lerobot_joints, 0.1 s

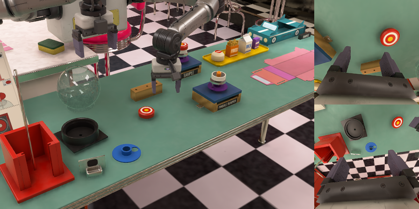R joints 109 44 -89 99 106 -102 57, 514 -223 304, 0 0 -100, 0 100 0, 94. L joints 95 19 -103 93 95 -79 -137, 524 28 98, 0 1 -100, -51 -86 0, 72. Torso joints 249. Camera 1430 -679 731, -69 51 -52, 59 81 2
{"right_j1.pos": 108.9, "right_j2.pos": 44.0, "right_j3.pos": -88.9, "right_j4.pos": 99.0, "right_j5.pos": 105.9, "right_j6.pos": -101.8, "right_j7.pos": 56.8, "right_grip.pos": 100, "left_j1.pos": 95.4, "left_j2.pos": 18.5, "left_j3.pos": -103.1, "left_j4.pos": 93.2, "left_j5.pos": 94.6, "left_j6.pos": -78.7, "left_j7.pos": -137.3, "left_grip.pos": 76, "t1.pos": 248.7}

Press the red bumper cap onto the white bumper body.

{"right_j1.pos": 109.0, "right_j2.pos": 43.9, "right_j3.pos": -88.8, "right_j4.pos": 98.9, "right_j5.pos": 106.0, "right_j6.pos": -101.9, "right_j7.pos": 56.8, "right_grip.pos": 100, "left_j1.pos": 93.9, "left_j2.pos": 12.7, "left_j3.pos": -104.1, "left_j4.pos": 90.6, "left_j5.pos": 93.6, "left_j6.pos": -76.8, "left_j7.pos": -133.3, "left_grip.pos": 76, "t1.pos": 246.7}
